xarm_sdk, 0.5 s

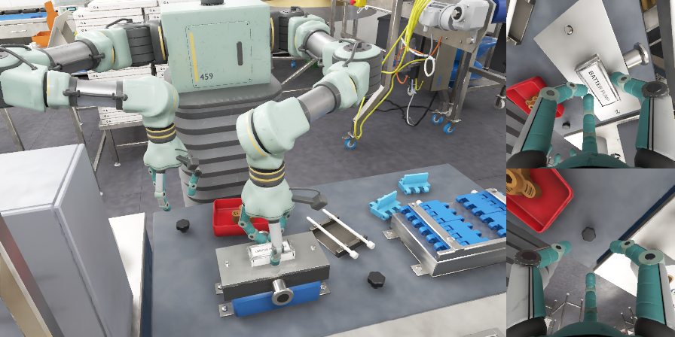R 346 -171 109, 0 0 -100, 14 -99 0, 67, tips 0 -41 147, 36 20 146, -36 21 147. L 565 2 113, -3 1 -100, 100 0 -3, 30, tips 0 42 146, 8 -9 142, -10 -9 142. Base. Camera 1060 -120 590, -84 17 -52, 22 97 -4
right.set_servo_cartesian([346.4, -170.8, 108.6, 179.8, 0.2, 8.1])
right.set_gripper_position(401)
right.move_thumb(0.0, -41.3, 146.8)
right.move_index(35.8, 20.4, 146.4)
right.move_middle(-36.3, 20.9, 146.9)
left.set_servo_cartesian([564.8, 2.5, 113.5, -178.3, -0.4, 89.8])
left.set_gripper_position(177)
left.move_thumb(0.0, 42.4, 146.4)
left.move_index(8.0, -9.4, 142.2)
left.move_middle(-9.7, -9.5, 142.3)
base.move(0.0, 0.0, 0.0)

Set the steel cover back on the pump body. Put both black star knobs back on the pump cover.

right.set_servo_cartesian([352.2, -160.2, 60.4, 179.9, 0.0, 8.1])
right.set_gripper_position(402)
right.move_thumb(0.0, -41.4, 146.8)
right.move_index(35.8, 20.6, 146.3)
right.move_middle(-36.3, 21.1, 146.8)
left.set_servo_cartesian([574.1, 34.1, 151.0, -178.6, -0.8, 97.1])
left.set_gripper_position(421)
left.move_thumb(0.0, 45.9, 146.5)
left.move_index(35.5, -20.3, 146.2)
left.move_middle(-35.8, -20.7, 145.7)
